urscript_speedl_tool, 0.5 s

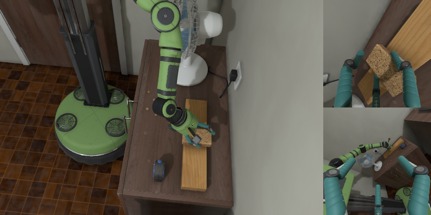R -516 514 491, 98 19 -3, -9 32 -94, 102. L 194 907 458, 68 73 -7, -45 34 -83, 71. Camera 985, 3 84 54, 100 -4 0

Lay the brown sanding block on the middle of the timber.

speedl(in_tool([0.000, 0.000, 0.000, 0.00, 0.00, 0.00]), a=5) # right
rq_move(0) # right
speedl(in_tool([-0.010, 0.004, 0.011, 0.00, 0.00, 0.00]), a=5) # left
rq_move(100) # left
